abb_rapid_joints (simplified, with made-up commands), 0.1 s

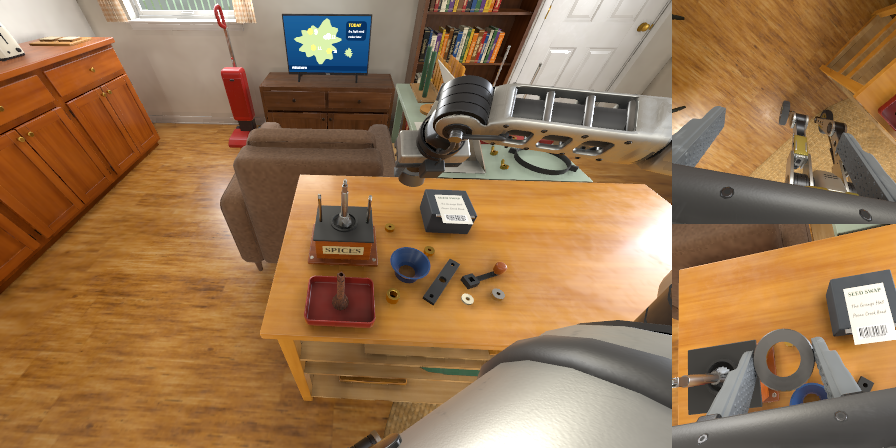R joints 79 81 -81 124 -125 78 73, 444 -383 243, 51 -25 -82, -44 -90 0, 54. L joints -26 136 39 94 131 -90 30, 416 287 427, 0 0 -100, 0 -100 0, 110. Torso joints 453. Base. Head -27 46. Camera 112 -37 548, 63 -31 -72, -45 -89 0
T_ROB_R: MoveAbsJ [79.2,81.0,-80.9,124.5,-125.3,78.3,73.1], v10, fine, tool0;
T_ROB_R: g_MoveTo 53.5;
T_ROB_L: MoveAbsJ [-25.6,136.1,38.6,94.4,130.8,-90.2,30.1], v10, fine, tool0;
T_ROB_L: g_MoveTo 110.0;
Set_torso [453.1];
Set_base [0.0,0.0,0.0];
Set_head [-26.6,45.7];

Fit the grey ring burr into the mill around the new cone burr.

T_ROB_R: MoveAbsJ [85.2,68.8,-80.5,121.8,-123.5,88.8,79.2], v500, fine, tool0;
T_ROB_R: g_MoveTo 43.3;
Set_base [-0.2,0.0,0.0];
